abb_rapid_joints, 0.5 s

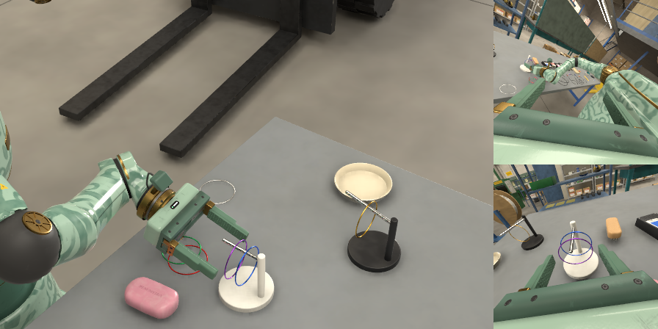R joints 65 62 -93 120 38 -126 -21, 494 -413 919, 67 -67 -32, -71 -71 0, 82. L joints 48 41 -25 121 -73 75 -42, 372 70 1172, -21 -98 -7, -91 17 38, 110. Torso joints 310. Camera 343 -1181 1746, 18 75 -64, 97 -24 -1
T_ROB_R: MoveAbsJ [65.4,61.8,-93.4,120.2,37.8,-126.0,-21.1], vmax, fine, tool0;
T_ROB_R: g_MoveTo 82.1;
T_ROB_L: MoveAbsJ [47.6,41.0,-24.6,121.4,-73.2,74.8,-42.2], vmax, fine, tool0;
T_ROB_L: g_MoveTo 110.0;
Set_torso [310.2];

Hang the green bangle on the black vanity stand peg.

T_ROB_R: MoveAbsJ [68.1,62.0,-83.4,127.2,67.3,-132.5,-16.1], vmax, fine, tool0;
